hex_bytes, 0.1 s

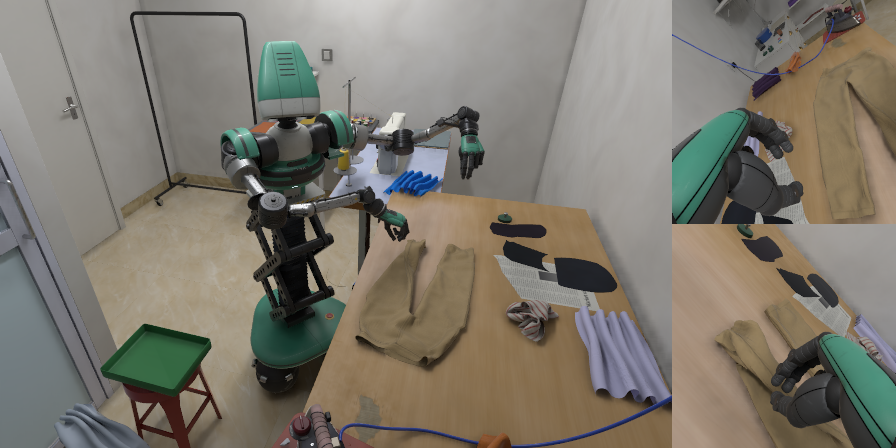R 219 837 1317, 10 99 0, 99 -10 2, 4, tips 15 38 123, 23 57 125, 6 58 125, -10 40 66, -21 39 59. L 455 604 1372, -2 98 -17, 7 17 98, 35, tips 15 -22 124, 23 -71 126, 6 -72 125, -10 -40 66, -22 -39 59. Base. Camera 1731, -1 51 86, 100 1 0

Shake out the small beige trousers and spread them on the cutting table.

7DB7EE8858348107AFFFF8038777DC7F97C77EE8007DE7EF7F38007F17FE80D7F2800800800800800800A2E800800800800800800800800800800800800800800800800800800
